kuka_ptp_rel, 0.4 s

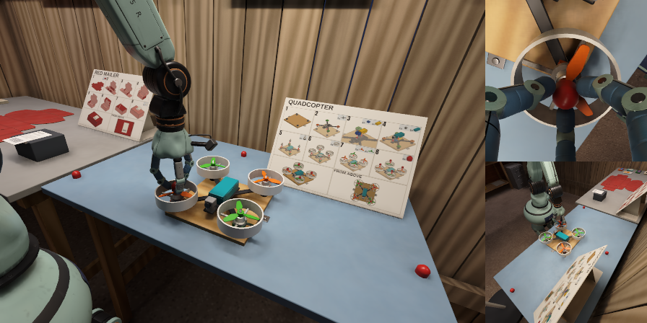R joints 18 5 139 7 26 164, 274 -93 91, 1 0 -100, -99 14 -1, 23, tips 0 -19 147, 16 9 147, -17 9 146. Torso joints 218. Base. Camera -109 -419 406, 83 33 -45, 40 -92 7

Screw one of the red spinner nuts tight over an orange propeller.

PTP_REL {A1 0.03, A2 -0.02, A3 -0.01, A4 0.00, A5 0.10, A6 -42.37}
GRIP(29.0)
SET_thumb({thumb_x 0.0, thumb_y -1.7, thumb_z 0.1})
SET_index({index_x 1.2, index_y 0.6, index_z 0.1})
